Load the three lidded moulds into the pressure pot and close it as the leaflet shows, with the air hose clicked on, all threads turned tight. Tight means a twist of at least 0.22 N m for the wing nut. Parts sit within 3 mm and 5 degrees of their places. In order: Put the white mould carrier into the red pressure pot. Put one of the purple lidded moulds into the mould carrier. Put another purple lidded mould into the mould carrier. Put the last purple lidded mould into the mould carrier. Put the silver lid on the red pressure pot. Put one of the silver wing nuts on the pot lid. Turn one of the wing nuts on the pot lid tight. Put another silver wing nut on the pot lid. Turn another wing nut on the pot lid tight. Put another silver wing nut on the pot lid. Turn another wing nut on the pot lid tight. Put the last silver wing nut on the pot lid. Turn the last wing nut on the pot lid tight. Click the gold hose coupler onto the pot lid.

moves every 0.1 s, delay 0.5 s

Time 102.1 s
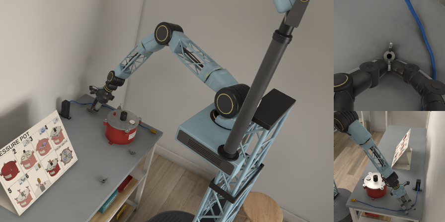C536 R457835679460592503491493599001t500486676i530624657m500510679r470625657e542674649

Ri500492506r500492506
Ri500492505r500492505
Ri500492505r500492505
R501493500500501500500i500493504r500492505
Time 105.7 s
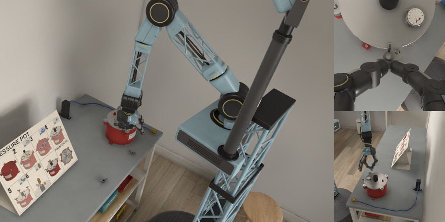C536 R512799605502592540599493512000t500487675i530595676m500509677r470594676e522620580

hold
hold
R500502500
R500504500
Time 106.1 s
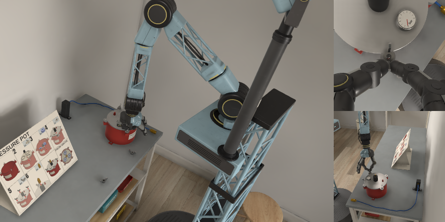C536 R515801607502591541599493512000t500487675i530595676m500509677r470594676e520623582

R500504501
R500504501
R500504500
R500504500
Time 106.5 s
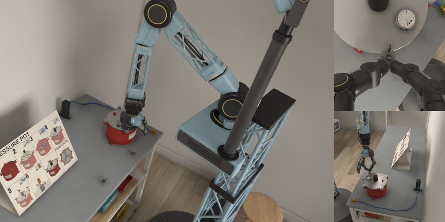C536 R515802607502591541599493512000t500487675i530595676m500509677r470594676e520623582

R500500500
hold
R500500500
hold
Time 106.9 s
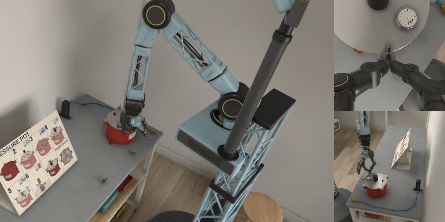C536 R515804607502591541599493512000t500487675i530595676m500509677r470594676e519625583

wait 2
R499500500500502500500t500508497m500487495
R499500499500505500500t500503499m500494498
R499500499500507500500t500499500m500499500
R498500500500506500500m500500499
R499499501498504501500t500499500m500500499
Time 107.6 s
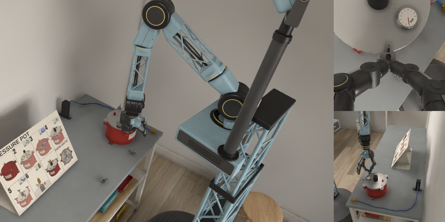C536 R515804607502591541599493512000t500487675i530595676m500509677r470594676e519625583

R500498502495502501500t500499500m500500499
R500498505491501502500t500497500m500501499
R500499507487500502500t500494500i500507497m500507500r500507497
R500499508485500502500t500490501i500518490m500512500r500516491
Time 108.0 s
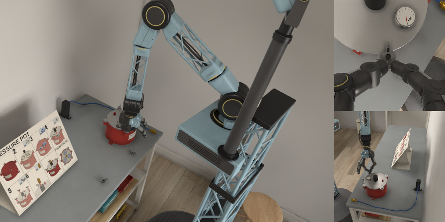C536 R515803607505591541600493505001t500486675i530595676m500511678r470594676e519625582

R500499508485500503500t500487501i500520488m500514501r500517491
R500499507486500503500t500489500i500518488r500516490e520495531
R500500506488501502500t500493500i500513490r500514490e523499540
R500500506490501502500i500510493r500512491e527502546
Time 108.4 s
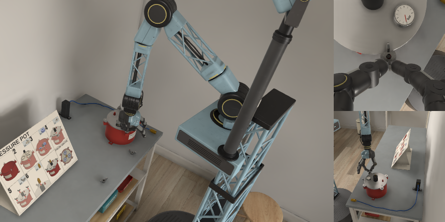C536 R514803608504595532600495502005t500485675i530595676m500513677r470595676e523622589

R501500505491500502500i500506495r500509493e530504549
R501500503493500502500e528505542
Ri500501499
R500500500i500501499
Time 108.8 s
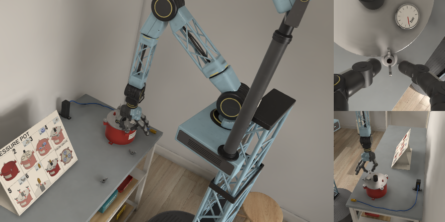C536 R514803610502599512600498503030t500473676i530616664m500526678r470614666e531620603

hold
hold
hold
hold
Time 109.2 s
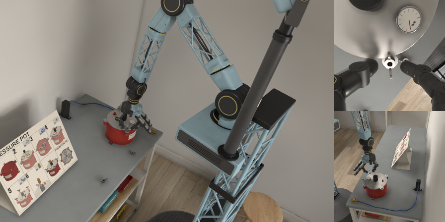C536 R514803612500600501600500502033t500471676i530624658m500527678r470624657e540621618

hold
R501500500
hold
hold
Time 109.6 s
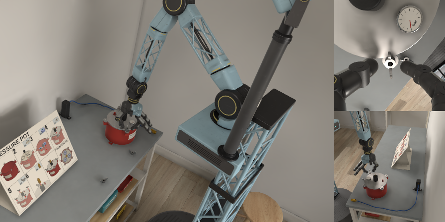C536 R514803612500600501600500502033t500471676i530624657m500527678r470625657e540621619

R506500508499501500500
R514500516
R524500515500502500500
R529500507500503500500
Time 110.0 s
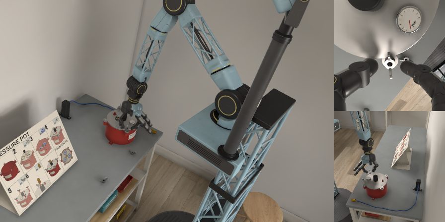C536 R514803612500600501600500502033t500471676i530624657m500527678r470625657e540621618

R522500496
R514501490500502500500
R509501487
R507500484501501499500t500503500e469500453
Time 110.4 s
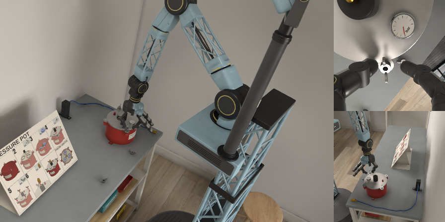C536 R518803616500600500600500501034t500470676i530624657m500527678r470625657e544621622

R506499484501501499500e479501464
R495500481500502500500e487500476
R480501477500502500500e496500490
R475501486500502499500e507500514
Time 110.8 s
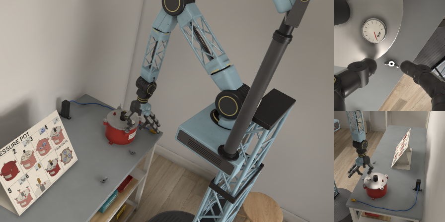C536 R526803615499600499600501497035t500468676i530624657m500527678r470625657e533619605

R478501502500502499500t500499500e518501535
R479500512500502500500t500498500e523503544
R483500517500502500500t500497500e526505547
R495500526499503501500e527504543
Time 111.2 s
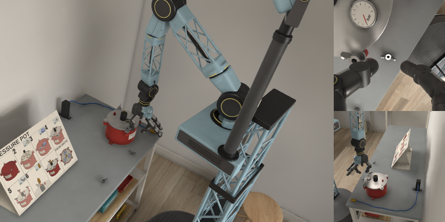C536 R526803607499600500600501494032t500472676i530624657m500527678r470625657e528619594

R511500528499504501500t500496500e520502529
R526500517500504500500e503497501
R531501500500503500500
R520501483500502500500
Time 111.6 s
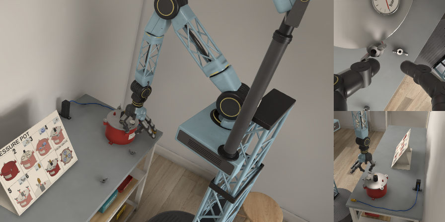C536 R517803607500600501600500491031t500473676i530624657m500527678r470625657e535620609

R509500475500502500500t500503500e472499455
R499500474500502500500t500503500e481500466
R484500477500502499500t500503500e492500484
R471500487500503499500e503500505
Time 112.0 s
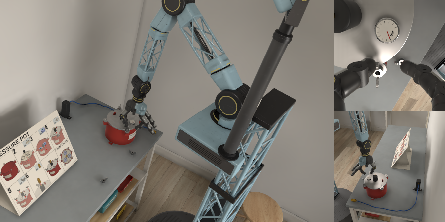C536 R523803616500600500599500487037t500467676i530624657m500527678r470625657e536619611

R469500506500503500500e514502530
R479501522500503500500t500498501e522505543
R496501532499503500500t500497501
R515500529499503500500
